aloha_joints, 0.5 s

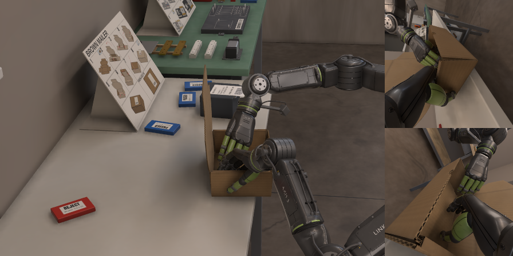R joints 87 20 -86 62 119 -57 -85, 603 -1 817, 39 17 -91, -33 94 4, 55, tips 11 9 124, 18 75 125, 4 84 125, -13 85 122, -27 87 109. L joints 46 34 -35 111 45 -74 -37, 558 147 832, 61 21 -76, -33 95 0, 18, tips 19 -37 124, 21 -71 125, 5 -69 127, -12 -67 122, -28 -69 109. Torso joints 253. Base. Camera 91 1480 1724, 35 -82 -45, -93 -37 -4
[0.804, 0.601, -0.603, 1.944, 0.786, -1.286, -0.649, 0.18, 0.019, -0.037, 0.124, 0.021, -0.071, 0.125, 0.005, -0.069, 0.127, -0.012, -0.067, 0.122, -0.028, -0.069, 0.109, 1.510, 0.354, -1.506, 1.087, 2.069, -0.993, -1.482, 0.58, 0.011, 0.009, 0.124, 0.018, 0.075, 0.125, 0.004, 0.084, 0.125, -0.013, 0.085, 0.122, -0.027, 0.087, 0.109, 0.253, 0.000, 0.000, 0.000]

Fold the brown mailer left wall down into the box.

[0.793, 0.596, -0.611, 1.936, 0.778, -1.275, -0.648, 0.25, 0.018, -0.036, 0.123, 0.021, -0.076, 0.125, 0.005, -0.073, 0.127, -0.012, -0.069, 0.122, -0.028, -0.071, 0.109, 1.493, 0.340, -1.522, 1.072, 2.059, -0.996, -1.488, 0.61, 0.015, 0.011, 0.125, 0.021, 0.084, 0.126, 0.004, 0.084, 0.125, -0.013, 0.085, 0.122, -0.027, 0.087, 0.109, 0.252, 0.000, 0.000, 0.000]
